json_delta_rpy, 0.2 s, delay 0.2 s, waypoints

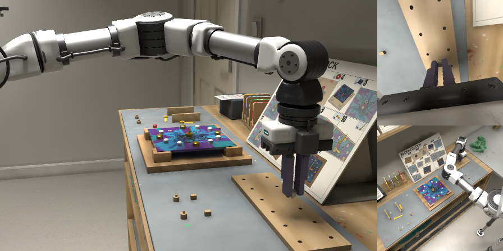R 600 -483 892, 0 -1 -100, 87 -49 1, 11. Base. Camera 42 -823 1182, 65 71 -27, 74 -67 0

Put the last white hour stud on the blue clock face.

{"arm": {"position": {"x": 10.8, "y": 64.2, "z": 4.2}, "rotation": {"roll": 0.7, "pitch": 0.3, "yaw": 0.0}, "grip": 0.00}, "base": {"forward": 0.1, "left": 0.0, "turn_left": 0.0}}
